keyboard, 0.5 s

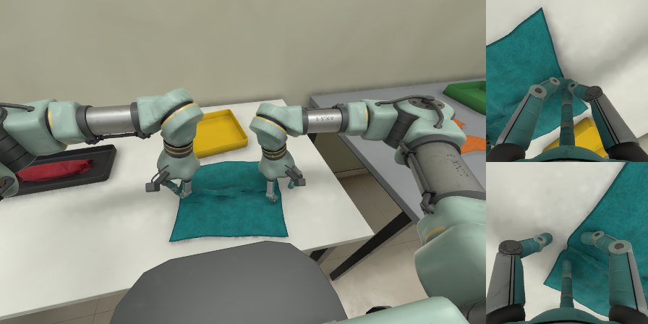R 109 480 354, 20 98 1, -98 20 -4, 53, tips 0 -34 146, 30 16 146, -30 17 146. L -170 434 309, -21 98 -3, -97 -21 -15, 0, tips 0 3 148, 7 -4 148, -7 -4 148. Base. Head -11 46. Camera 499, 0 72 69, 100 0 0

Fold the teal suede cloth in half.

R> a5 f1 w1 x15 thumb 0 5 1 index -3 -2 1 middle 4 -3 1 L> z38
